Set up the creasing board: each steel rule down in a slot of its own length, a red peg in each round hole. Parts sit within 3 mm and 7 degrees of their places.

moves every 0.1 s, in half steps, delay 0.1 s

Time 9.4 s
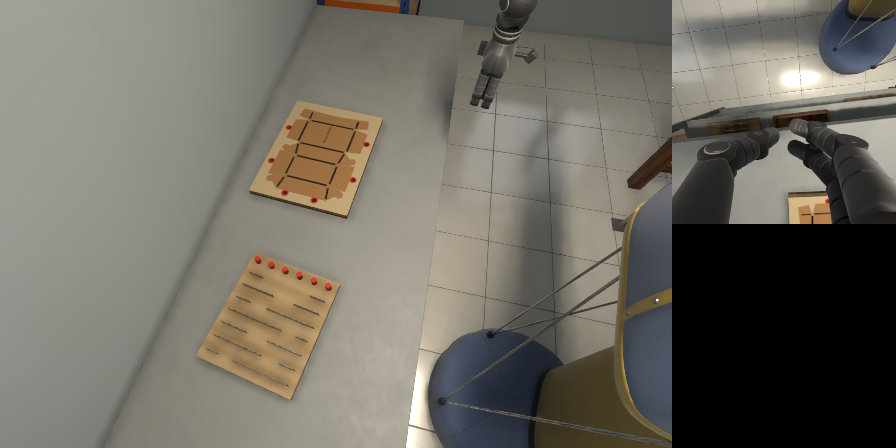C559 R595683461501600500456501410011t500483677i515516678m485516678e697582478

R491496489e493494504
R489494491e493494504
R489496491e493494504
R491496489e493494504
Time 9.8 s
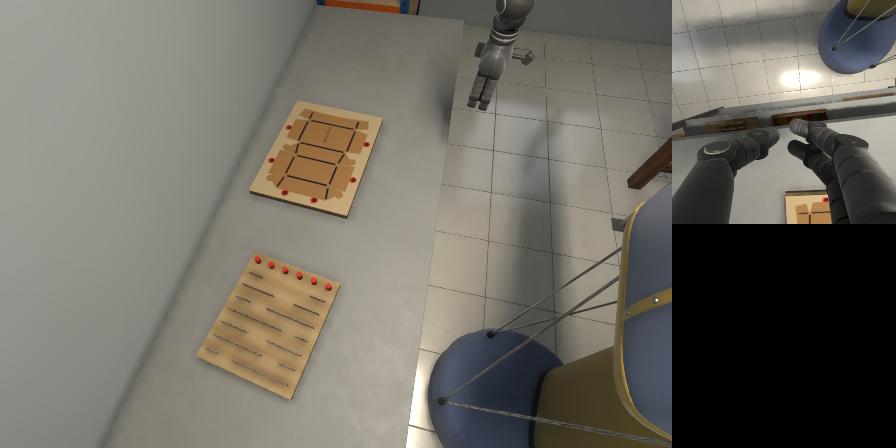C559 R593683460501600500456501410011t500483677i515516678m485516678e694581479

R491496489e490496503
R491496489e494498502
R491496489e494496502
R487498488e488496505
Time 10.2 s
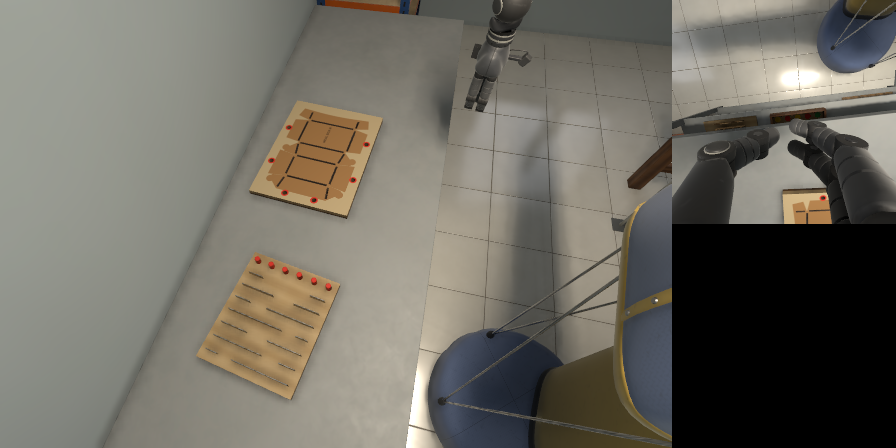C559 R591683458501600500456500410011t500483677i515516678m485516678e691581480

R483496486e484496506
R483494486e484494506
R484496484e484492506
R483496483e481496505
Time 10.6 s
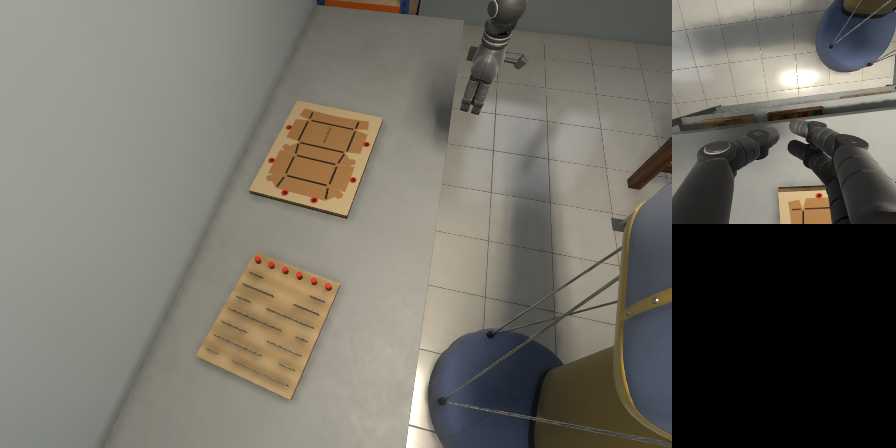C559 R587683455501600500456500410011t500483677i515516678m485516678e686581482

R483496483e481496505
R484496484e483498504
R484496484e483498504
R484498484e483498504
